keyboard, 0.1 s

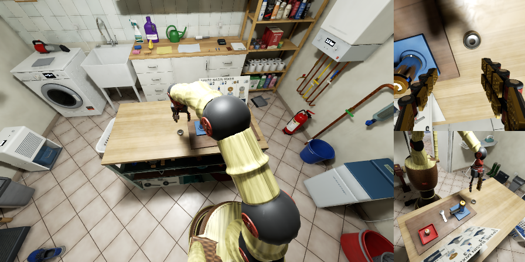R -95 692 596, 2 98 22, -100 1 7, 70. Camera 1736, 0 81 58, 100 0 0

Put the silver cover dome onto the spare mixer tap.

> a5 f22 s1 i2 q7
